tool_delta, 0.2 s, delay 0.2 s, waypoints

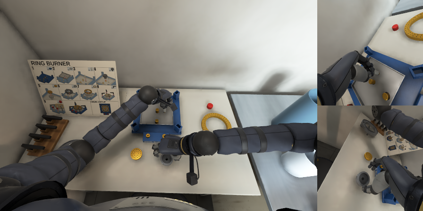R 33 590 166, 0 100 0, -96 0 29, 62, tips 15 8 125, 23 85 125, 6 85 125, -10 40 66, -22 39 59. L 32 592 421, 2 100 2, -53 3 -85, 0, tips 15 -41 123, 22 -48 122, 6 -50 122, -10 -40 60, -21 -40 55. Base. Head 6 54. Camera 673, 0 81 58, 100 0 0

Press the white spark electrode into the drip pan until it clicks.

R498501500500500500499t500500500i500500500m500500500r500502498l501500499 L500506518497500500500t501493498i501496502m500500501r500500498l500500498 B500500500 E496500
